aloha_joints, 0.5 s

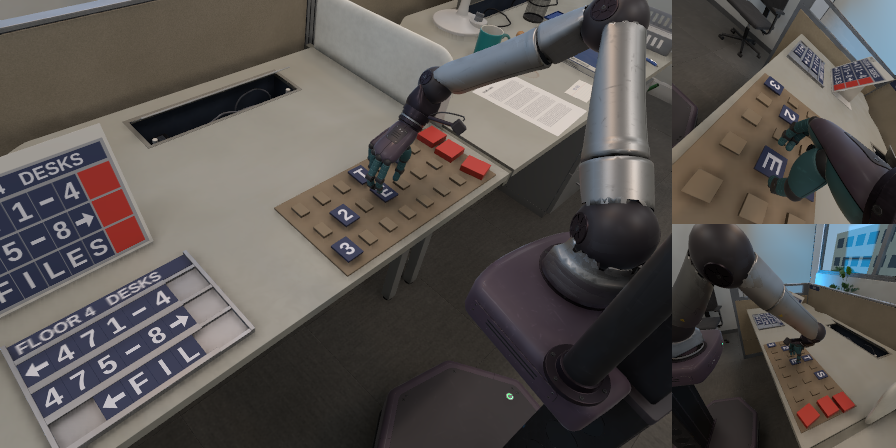R joints 34 57 41 92 3 51 -108, 508 63 51, 0 0 -100, -20 98 0, 47, tips 15 16 124, 24 78 125, 6 78 125, -10 40 66, -21 39 59. Torso joints 629. Base. Camera -141 657 794, 56 -41 -72, -49 -86 10
[0.585, 0.993, 0.713, 1.598, 0.053, 0.891, -1.892, 0.49, 0.015, 0.016, 0.124, 0.024, 0.078, 0.125, 0.006, 0.078, 0.125, -0.010, 0.040, 0.066, -0.021, 0.039, 0.059, 0.629, 0.000, 0.000, 0.000]

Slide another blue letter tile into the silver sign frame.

[0.573, 1.039, 0.696, 1.592, 0.042, 0.852, -1.900, 0.49, 0.015, 0.015, 0.124, 0.024, 0.078, 0.125, 0.006, 0.078, 0.125, -0.010, 0.041, 0.065, -0.021, 0.039, 0.059, 0.629, 0.000, 0.000, 0.000]
